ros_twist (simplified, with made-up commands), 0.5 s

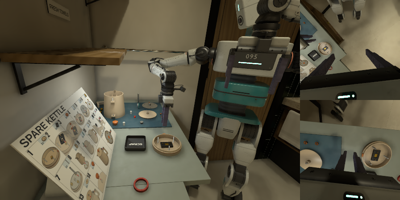R 345 -362 861, 1 -1 -100, 89 46 1, 27. L 439 -37 1137, 0 0 -100, 0 100 0, 128. Base. Camera 1044 -163 1261, -86 -36 -35, -40 91 5

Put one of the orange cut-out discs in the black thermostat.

right_twist: {linear: {x: -0.229, y: -0.105, z: 0.008}, angular: {x: 0.00, y: 0.00, z: -0.09}}
right_gripper: {position: 0.027}
left_twist: {linear: {x: 0.000, y: 0.000, z: 0.000}, angular: {x: 0.00, y: 0.00, z: 0.00}}
left_gripper: {position: 0.128}
cmd_vel: {linear: {x: 0.000, y: 0.000}, angular: {z: 0.000}}
